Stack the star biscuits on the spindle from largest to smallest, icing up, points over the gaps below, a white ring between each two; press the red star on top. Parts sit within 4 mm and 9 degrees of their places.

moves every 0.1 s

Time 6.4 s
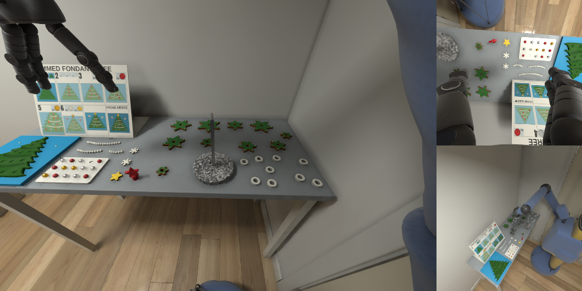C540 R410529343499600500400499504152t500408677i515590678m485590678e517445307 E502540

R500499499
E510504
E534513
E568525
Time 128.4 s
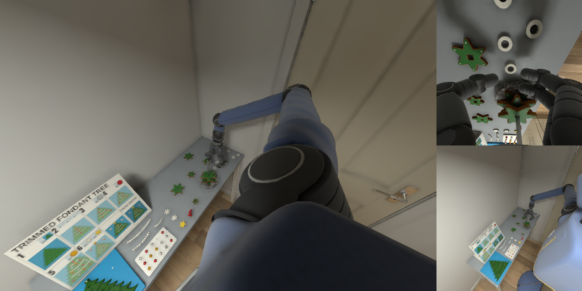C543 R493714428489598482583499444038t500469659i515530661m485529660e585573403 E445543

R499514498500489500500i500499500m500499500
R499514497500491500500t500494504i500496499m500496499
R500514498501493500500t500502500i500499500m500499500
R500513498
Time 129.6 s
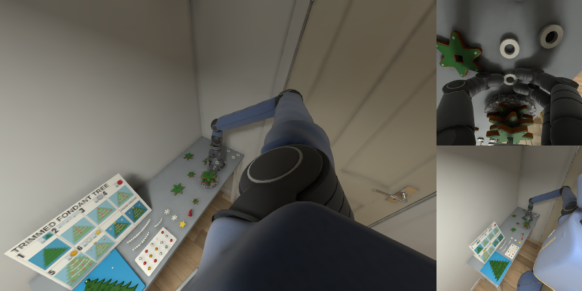C543 R492725428493598481591499459018t500479659i515519659m485519661e580579405 E445543

Rt500497499i500501501m500499499
Rt500499497i500500499m500498497
Rt500500497i500498499m500496497
Rt500502498m500497498
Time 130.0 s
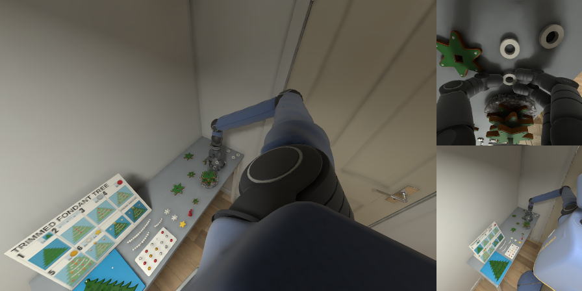C543 R492725428492598481591499459018t500478657i515519658m485518660e580579405 E445543

Rt500504499i500497501m500496499
hold
hold
Ri500497500
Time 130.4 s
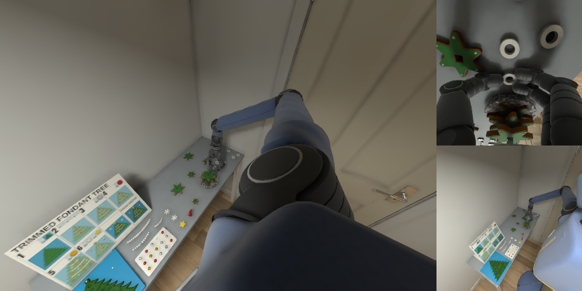C543 R492725428492598481591499459017t500478658i515518659m485518660e580579405 E445543

hold
hold
R500499499
R500497499
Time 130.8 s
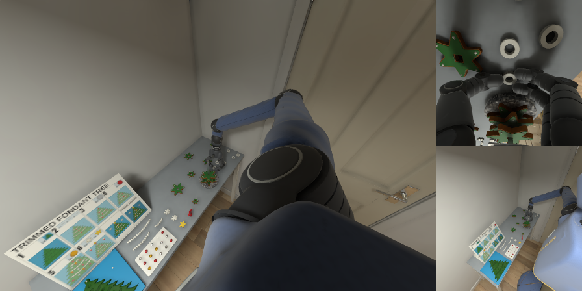C543 R492725428492598481591499459017t500478658i515518659m485517660e580579405 E445543

R500495499
R500493499
R501487500500503500500
R503479501500508500500t500504498i500496498m500495498
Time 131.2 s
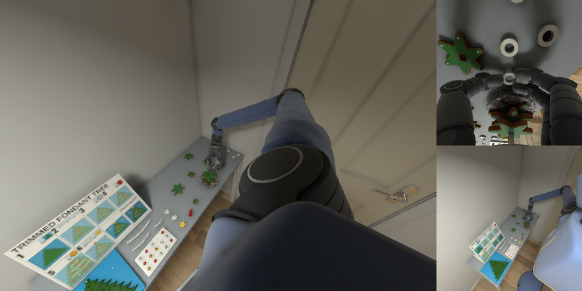C543 R493723428492598481591499458017t500478658i515518660m485518660e581578404 E445543

R507465503500515500500
R510452505500522500500
R509441503500529500500
R506437499500533499500
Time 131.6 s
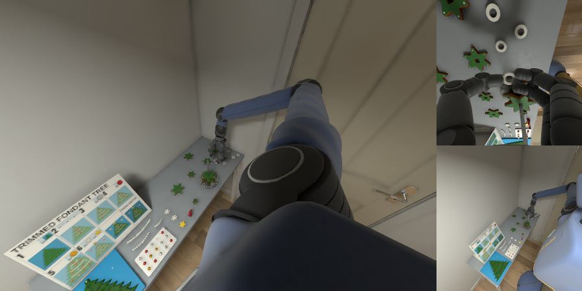C543 R496701430486598486569500427017t500478658i515518660m485517660e592567400 E445543

R501438493500535499500
R496442487500535500500
R491448479500535500500
R487454473499535499500
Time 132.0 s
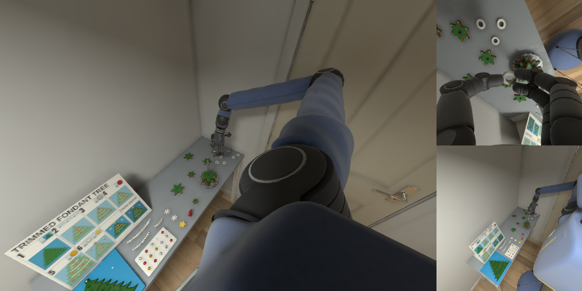C543 R494680426481598495529501404017t500478658i515518660m485517660e604555394 E445543

R483462467499534499500
R480468463499533499500
R479477461499531499500
R479485462499528499500
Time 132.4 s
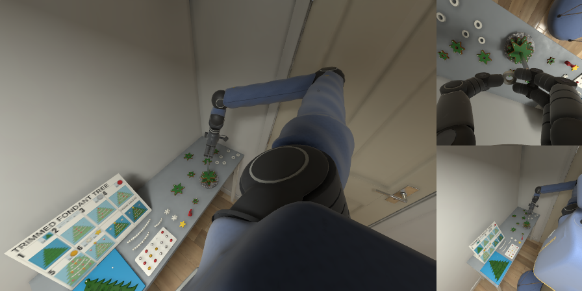C543 R485665410482598505476500403017t500478658i515518660m485517660e604554394 E445543

R484493470499521499500
R490498479500513500500
R496499489500506500500
R499499494
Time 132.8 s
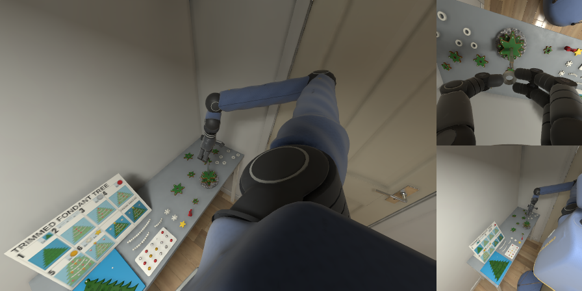C543 R481665403483598508459501409017t500478658i515518660m485517660e600557397 E445543

R500498498499500500500t500504499i500495497
R500499498
Rt500505499i500494497
R503502496t500508496i500493496m500493497
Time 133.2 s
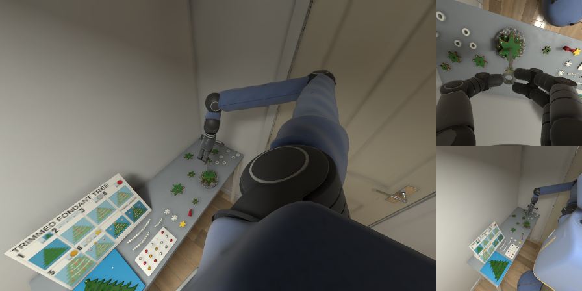C543 R481665402483598507459500409016t500478659i515517659m485517660e599557397 E445543

R505505494t500509496
R505509494i500493497
R502513496
R501515498
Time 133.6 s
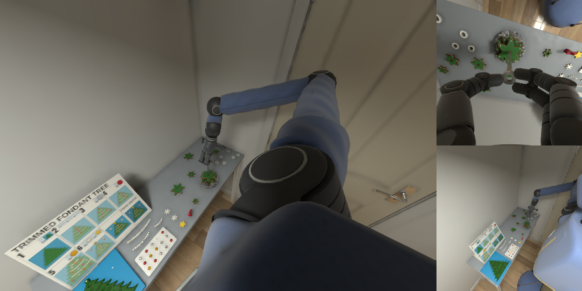C543 R482670401484598507460500409016t500478660i515517659m485516660e600557397 E445543

R500516499
R500516499
R500516498t500508496i500494497m500495498
R500518497502500503500t500507496
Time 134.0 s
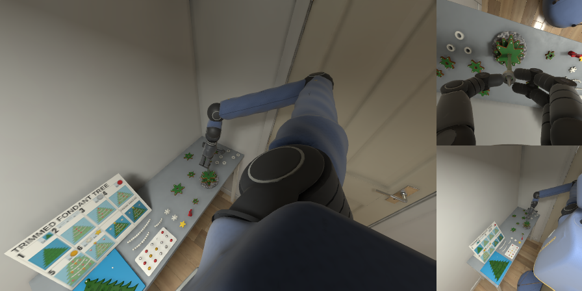C543 R482678401483598507460500409016t500478660i515517659m485517660e599559398 E445543

R500523498503501505500t500508496m500494498
R501530498503500508500
R501535498504500510500t500509495i500493497
R501539498503500508500t500510495m500493497
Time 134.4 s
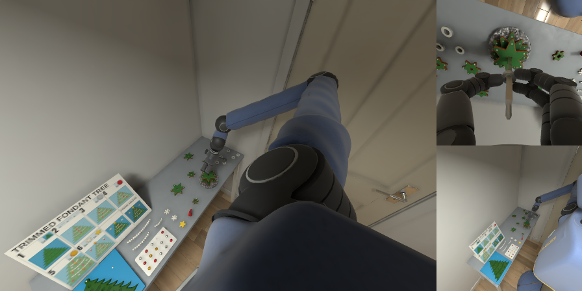C543 R482691401473596512459500409016t500478659i515517659m485517661e601558396 E445543

R501540498i500492497m500493496
R500534498
R500526499
R501518498
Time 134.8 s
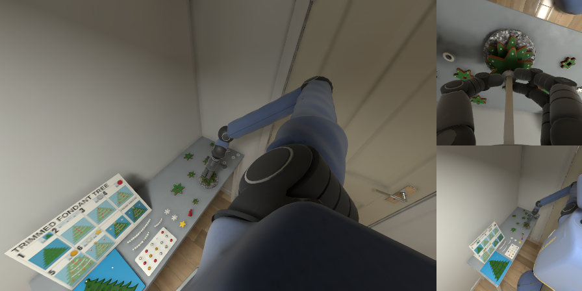C543 R483705401472595512459500409016t500478659i515517659m485517661e599563397 E445543

R501513498
R501507498
hold
hold
R500498499t500505498i500496499m500496498
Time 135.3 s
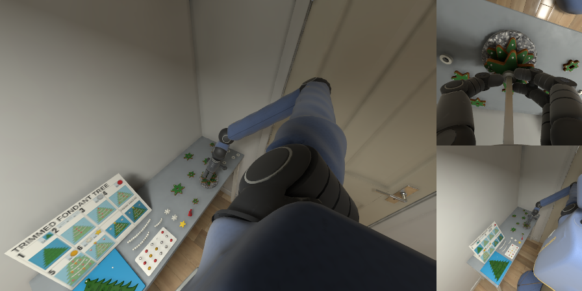C543 R483707401471595513459500409016t500478659i515517659m485517661e599564398 E445543

R500495499t500501500i500499500m500499500
R500489498t500498500i500501500m500501500
R500484498t500497500i500503500m500503500
R503483495t500495500i500505500m500505500
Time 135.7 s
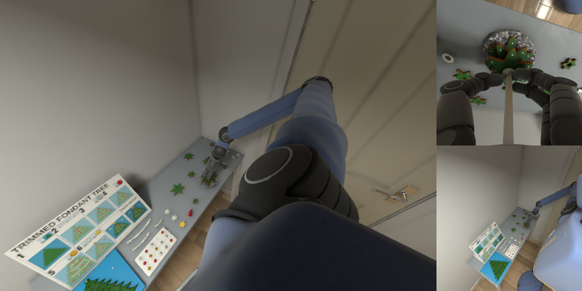C543 R483704401471595512459500409017t500478660i515517659m485517661e600562397 E445543

R507486490t500490499i500512500m500513499
R512488476t500488500i500514501m500516499
R514490462i500512501
R505493454500499499500
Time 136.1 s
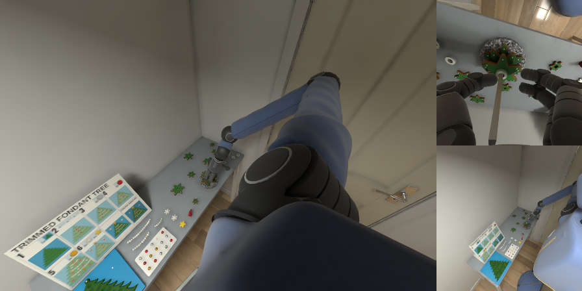C543 R487699392471595513459500409044t500465659i515531660m485532661e603558395 E445543

R490497453500498498500
R471499461499495496500t500500499
R458500471497492494500
R451502482497490492500
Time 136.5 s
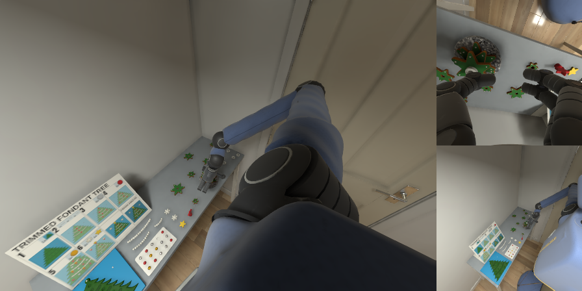C543 R477698376475596509466500406048t500464659i515534660m485535661e592571401 E445543

R449504492497489491500e437546521
R448504498498489490500
R446506504499489490500
R445510509499489490500
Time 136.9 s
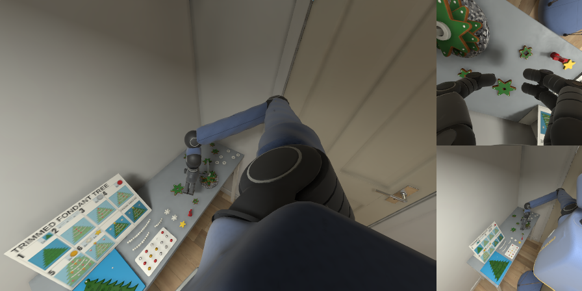C543 R456701374486599502481500402048t500464659i515534660m485535661e565589408 E445543

R449514514499489490500
R456518516499490491500
R471518512500493494500e456511502
R486514507501496496500e472499503
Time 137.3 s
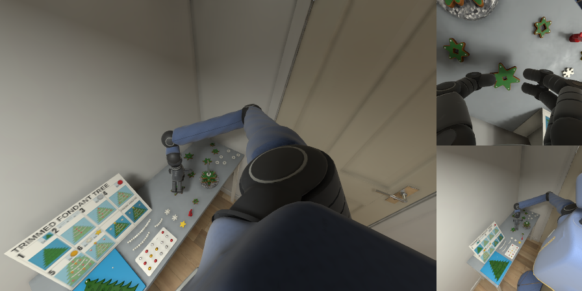C543 R439709380499600499495499400048t500464659i515534660m485535661e540599410 E445543

R496508503501498498500e487494503
hold
hold
hold
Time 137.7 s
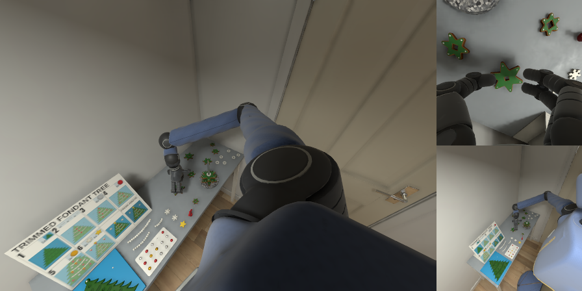C543 R437711382500600499497499400048t500464659i515534660m485535661e536598411 E445543

R500506499e499497501
R500514499e496495502
R500521499e496501500
R500525499e499510497
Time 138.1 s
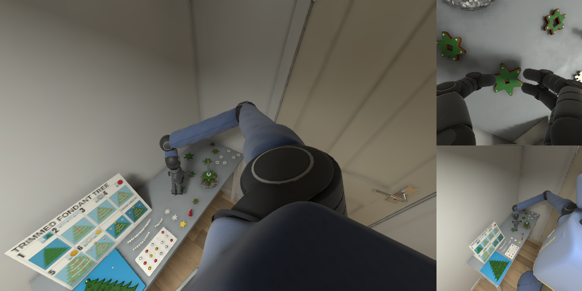C543 R437717382501600499497499400048t500464659i515534660m485535661e534597411 E445543

R501522498501499501500e500509497
R501515498e501506498
R500506499e501505498
R501501498500500500500e502503499
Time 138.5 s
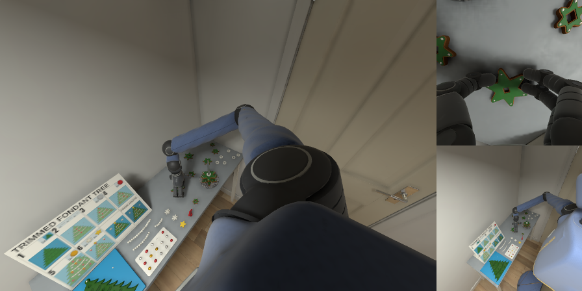C543 R437724382500600500498500400048t500464659i515534660m485535661e533600410 E445543

hold
R500498499
R500499499
R500502499
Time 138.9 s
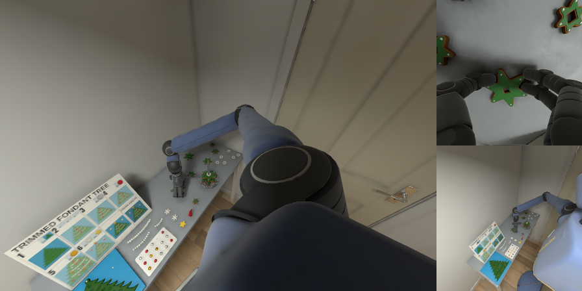C543 R437725382500600500498500400048t500464659i515534660m485535661e533600410 E445543

R501505498
R501504498
hold
hold
Rt500508500i500492500m500492500
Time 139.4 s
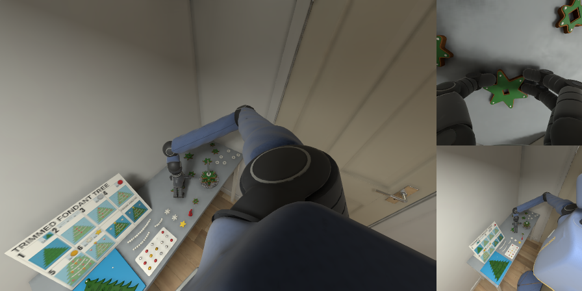C543 R437726382500600500498500400048t500464658i515534660m485534660e533601410 E445543

R500500499t500512500i500488500m500488500
hold
Rt500501500i500502500m500500499
Rt500504498i500501499m500498498
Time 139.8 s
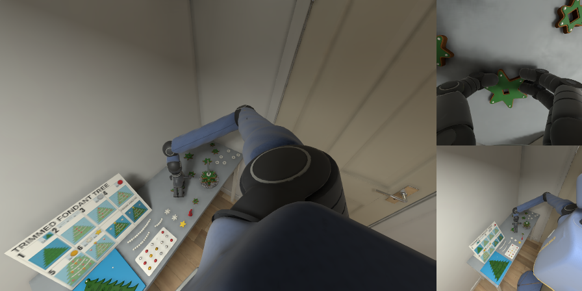C543 R437726382500600500498500400038t500468660i515528661m485531661e533601410 E445543

Rt500507496i500498497m500495497
hold
Rt500507497i500495498m500492498
Rt500507498i500496499
hold
R501499499
R501498499
R500497499
